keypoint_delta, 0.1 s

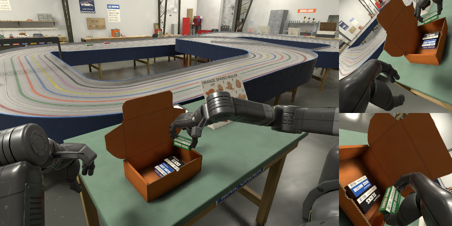R 56 396 629, 3 96 29, -83 -14 54, 60, tips 15 8 124, 24 83 125, 6 84 125, -10 43 56, -22 42 51. L -214 365 396, 1 99 14, -6 14 -99, 36, tips 15 -21 125, 24 -72 126, 7 -72 125, -10 -40 66, -22 -39 60. Base. Camera 534, 0 42 91, 100 -1 0

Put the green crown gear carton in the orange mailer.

R442500474493498499530502498t501519499i499491499m500492498r500500500l500500500 L500500500499501495500499504t500500500i500500500m500500500r500500500l500499500
